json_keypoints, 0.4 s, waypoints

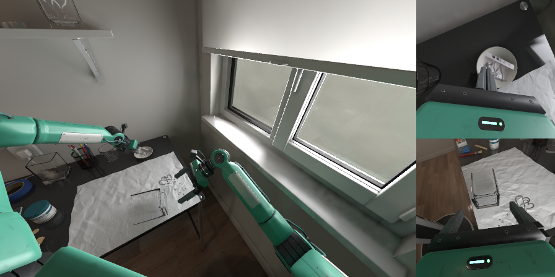R 436 223 105, -44 71 -55, 85 53 0, 110. L 633 599 48, 47 7 -88, 16 -99 1, 2. Camera 139 25 604, 78 20 -60, 25 -97 0
{"right": {"points": [488.8, 137.5, 171.4, 380.7, 188.5, 105.5, 491.2, 256.9, 105.3]}, "left": {"points": [577.1, 590.2, 154.2, 635.0, 588.2, 48.6, 631.5, 609.4, 48.4]}}

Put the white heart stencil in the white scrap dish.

{"right": {"points": [488.8, 137.5, 170.9, 380.7, 188.5, 105.1, 491.2, 256.9, 104.8]}, "left": {"points": [577.5, 590.0, 153.3, 637.1, 578.1, 47.7, 630.3, 619.1, 47.5]}}
